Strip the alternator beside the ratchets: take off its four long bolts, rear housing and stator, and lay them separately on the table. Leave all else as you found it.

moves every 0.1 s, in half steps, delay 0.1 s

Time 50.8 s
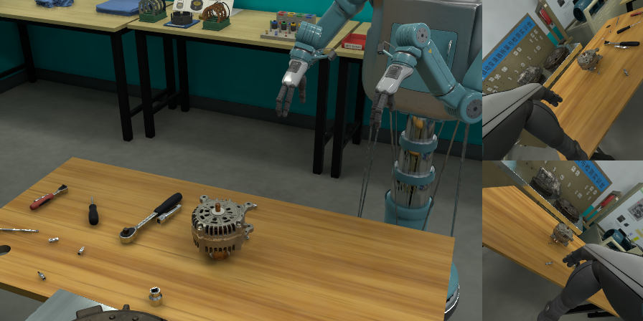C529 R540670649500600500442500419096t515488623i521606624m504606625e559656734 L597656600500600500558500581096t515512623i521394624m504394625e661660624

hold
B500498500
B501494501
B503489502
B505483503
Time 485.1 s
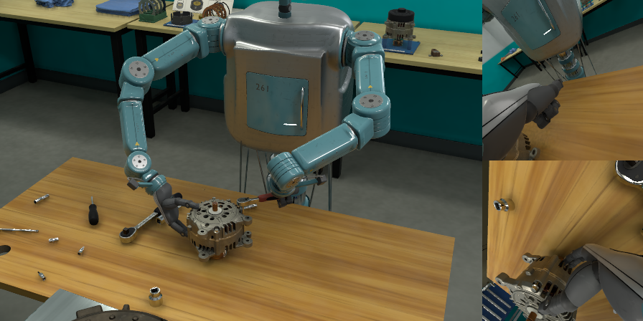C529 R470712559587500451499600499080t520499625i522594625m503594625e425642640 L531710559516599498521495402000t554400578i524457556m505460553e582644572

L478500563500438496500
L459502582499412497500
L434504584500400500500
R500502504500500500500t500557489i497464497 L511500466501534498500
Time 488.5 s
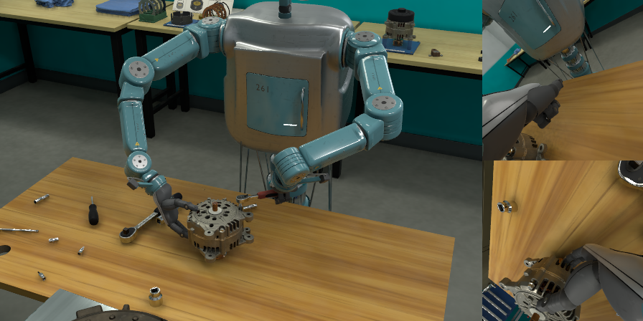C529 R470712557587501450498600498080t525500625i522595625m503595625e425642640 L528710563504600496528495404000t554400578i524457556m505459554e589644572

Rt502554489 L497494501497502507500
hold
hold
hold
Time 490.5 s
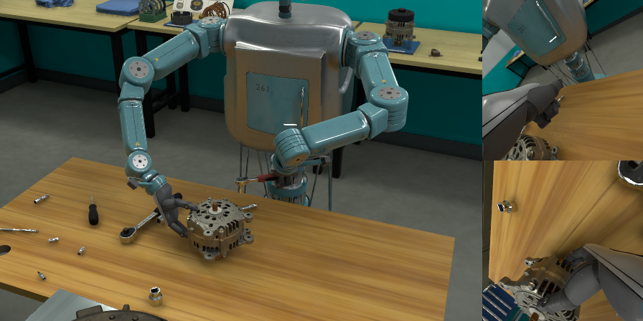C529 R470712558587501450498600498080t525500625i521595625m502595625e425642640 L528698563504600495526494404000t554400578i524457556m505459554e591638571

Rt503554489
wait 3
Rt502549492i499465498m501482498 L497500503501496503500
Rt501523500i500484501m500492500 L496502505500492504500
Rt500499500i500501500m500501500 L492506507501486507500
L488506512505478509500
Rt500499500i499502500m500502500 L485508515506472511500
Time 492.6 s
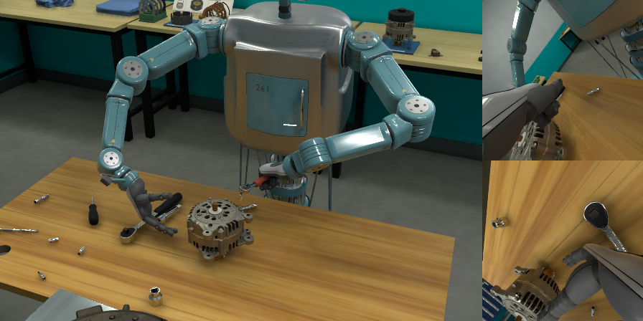C529 R451712567590501457499600499096t515488623i521605625m504606626e420644646 L517705573479598501576517437000t554400578i524457556m505459554e610648576

R497500503
hold
R500500500
L500498500498500499500
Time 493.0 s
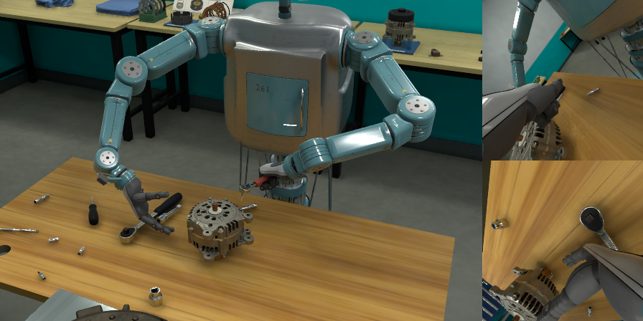C529 R449712568591501458498600499096t515488623i521605625m504606626e420644647 L518704573479598501576517437000t554400578i524457556m505459554e610648576

hold
hold
R504500506500504500500
R509500513500510500500 L500500500
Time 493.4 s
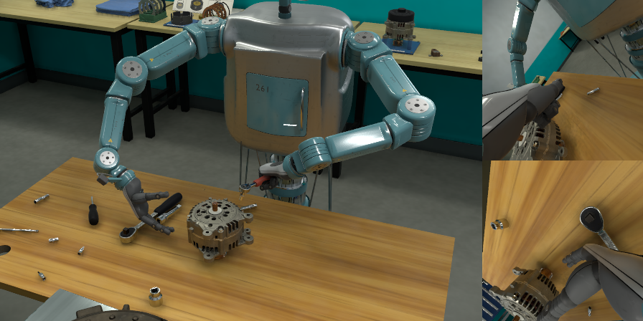C529 R449712568591501458499600499096t515488623i521605625m504606626e420644646 L518704573479598501576517437000t554400578i524457556m505459554e610648576

R514500524501518498500
R521500531499526497500
R528500539501532498500
R534500542501536498500
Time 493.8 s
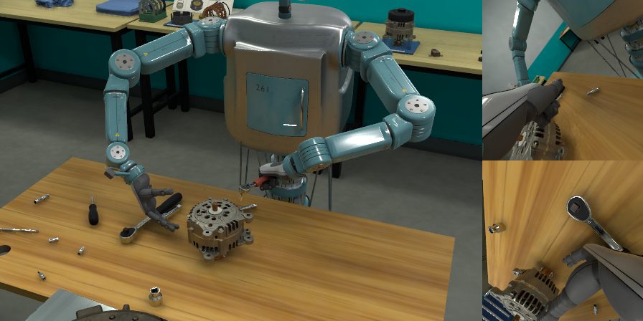C529 R453712572583500444500600499096t515488623i521605625m504606626e414641654 L517704573479598501576517437000t554400578i524457556m505459554e610648576

R538500541501538498500
R542502539500538500500
R544502535500538500500
R545500531500540500500
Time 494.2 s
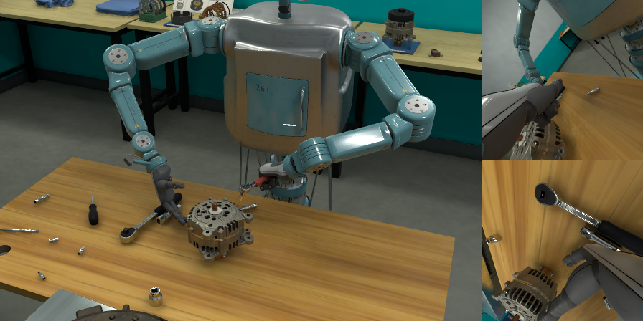C529 R460713580565500424500600500096t515488623i521605625m504606626e408641666 L518704573479598501576517437000t554400578i524457556m505459554e610648576

R546500529500540500500
R546500525500538500500
R548502520500538500500
R550502516500540500500
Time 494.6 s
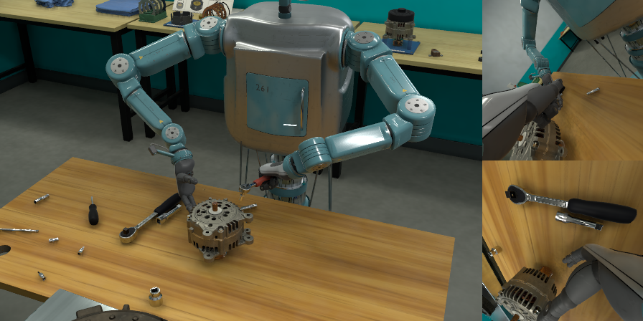C529 R469713585541500409500600500096t515488623i521605625m504606626e409650674 L518704573479598501576517437000t554400578i524457556m505459554e610648576

R551500514498540499500
R551500510498540499500
R552500506500540500500
R551500503500538500500
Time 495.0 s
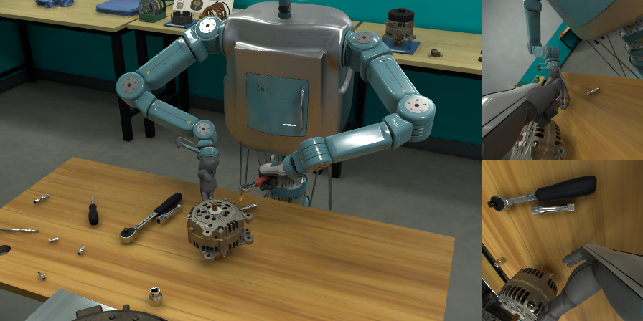C529 R479713588513499401500600499096t515488623i521605625m504606626e416664670 L518704573479598501576517437000t554400578i524457556m505459554e610648576

R544500494500536500500
R537500481500532500500
R525500465500524500500
R512500453500516500500
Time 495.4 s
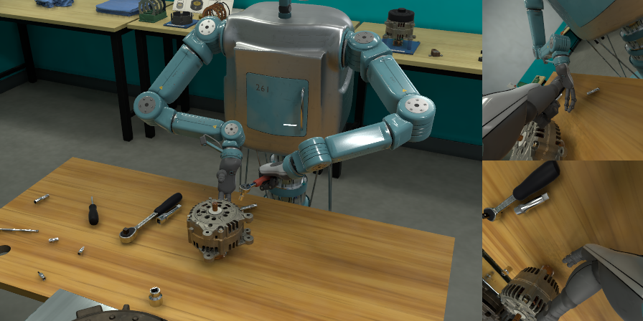C529 R487712585489499401500600499096t515488623i521605625m504606626e430676660 L518704573479598501576516437000t554400578i524457556m505459554e610648576

R500500441
R494500436
R490500443
R491498457
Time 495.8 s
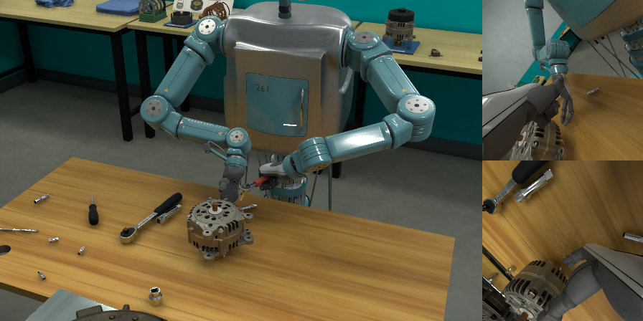C529 R487713573484499401500600499096t515488623i521605625m504606626e437677653 L518704573479598501576517437000t554400578i524457556m505459554e610648576

R495500472
R497500481
hold
hold
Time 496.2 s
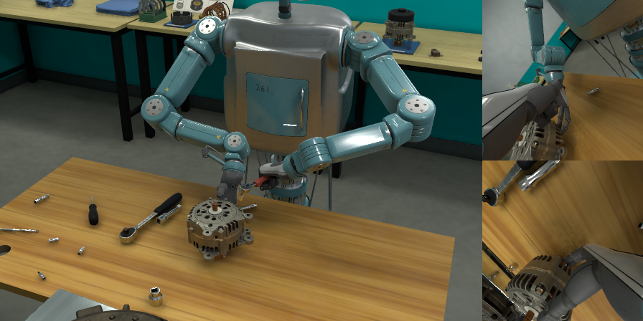C529 R486712567484499401500600499096t515488623i521605625m504606626e438675650 L518704573479598501576517437000t554400578i524457556m505459554e610648576

hold
Rt500505502i500495501m500495500
hold
Ri500498500
Rt500506500i500504499m500496500
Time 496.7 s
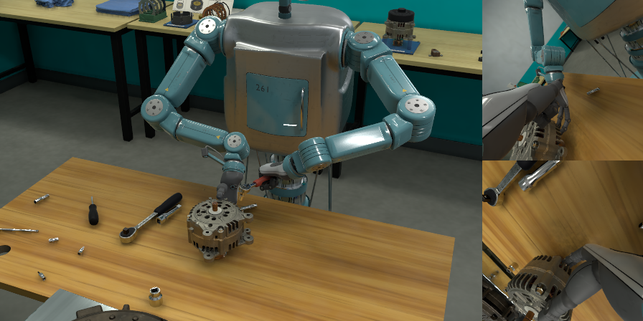C529 R486713567484500401500600500095t515491624i521600626m504602626e438675650 L518704573479598501576517437000t554400578i524457556m505459554e610648576

Rt500501500m500496500
Rm500496500
Rm500495500
Rm500495500
